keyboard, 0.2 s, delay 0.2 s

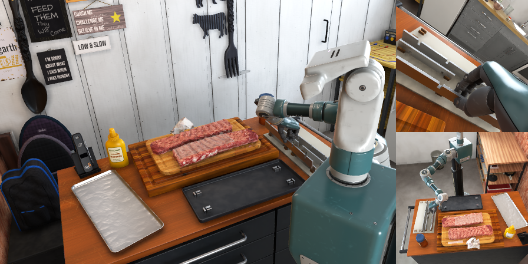R 322 749 1241, 5 100 7, 94 -7 33, 0, tips 15 39 124, 24 53 125, 6 53 126, -9 40 59, -21 39 53. Base. Camera 826, -4 48 88, 100 8 0

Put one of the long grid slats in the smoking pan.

> little 0 1 -1
